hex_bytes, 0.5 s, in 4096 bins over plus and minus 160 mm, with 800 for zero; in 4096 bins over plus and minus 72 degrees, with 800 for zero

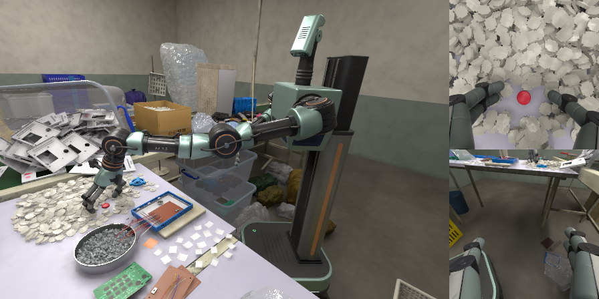R 27 496 1107, -49 46 -74, -85 -9 51, 126, tips 0 -75 146, 12 74 147, -12 74 147. L -386 445 599, -35 94 3, 36 11 93, 70, tips 0 45 136, 12 -38 139, -12 -47 141. Camera 1194, 2 37 93, 100 -5 0

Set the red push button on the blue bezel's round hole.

8047FD80780080080000080080080080080080080080080081B7EA7A57F38067FB86F8007B57FB80080080080086A7DA
